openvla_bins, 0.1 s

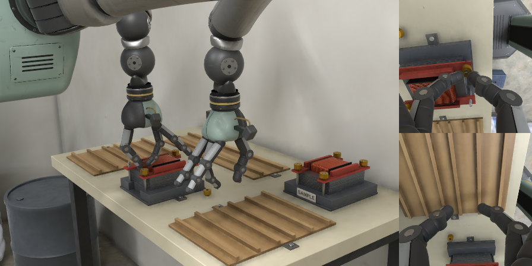R 56 92 1047, 4 96 28, -83 19 -53, 34, tips 0 -27 145, 23 102 129, 0 25 146, -23 101 131. L -128 64 1197, 3 96 27, -92 14 -37, 4, tips 0 12 145, 23 -103 129, 0 -10 146, -23 -102 129. Base. Camera 470, -3 -96 -27

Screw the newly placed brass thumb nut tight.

128 128 128 128 128 128 69 128 128 128 128 128 128 128 128 128 128 128 128 128 127 128 126 89 118 49 128 131 128 128 128 128 128 124 128 128 128 128 128 128 128
